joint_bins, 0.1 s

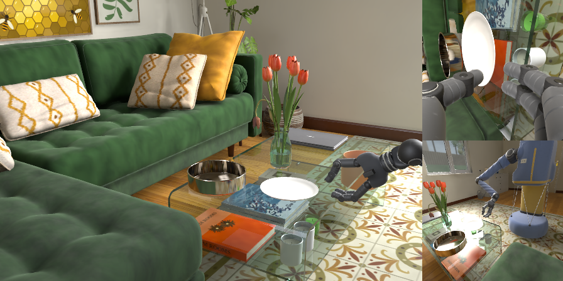R joints 31 59 -92 126 53 -57 -136, 616 -268 69, 82 0 -57, -57 0 -82, 27, tips 0 -25 176, 15 25 178, -15 25 178. Torso joints 391. Camera 210 1015 627, 54 -78 -30, -82 -57 -2

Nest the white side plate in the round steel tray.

138 130 128 128 100 121 153 52 128 128 128 128 128 128 128 128 128 127
